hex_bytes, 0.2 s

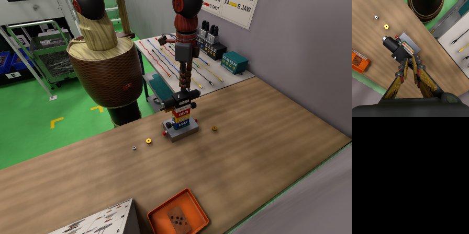R 31 385 520, 0 100 -1, 26 0 96, 13. Base. Camera 650, 0 74 67, 100 0 0

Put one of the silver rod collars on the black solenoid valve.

8027FD852800800800CE3800800800
